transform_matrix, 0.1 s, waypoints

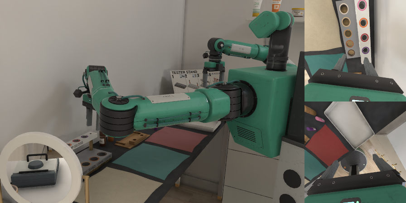R 486 -122 266, 0 0 -100, 0 -100 0, 110. L 461 574 162, 0 7 -100, 98 19 1, 56. Base. Camera -581 1009 567, 79 -55 -26, -56 -83 3
right matrix: 1.000 0.000 -0.003 0.486 0.000 -1.000 -0.001 -0.122 -0.003 0.001 -1.000 0.266; gripper: 0.110
left matrix: -0.193 0.981 0.000 0.461 0.979 0.192 0.071 0.574 0.069 0.014 -0.997 0.162; gripper: 0.056
base: 0.000 0.000 0.000

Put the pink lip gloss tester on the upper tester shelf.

right matrix: 1.000 0.000 -0.001 0.486 0.000 -1.000 0.000 -0.123 -0.001 0.000 -1.000 0.266
left matrix: 0.028 0.999 0.018 0.474 0.993 -0.030 0.113 0.504 0.113 0.015 -0.993 0.162
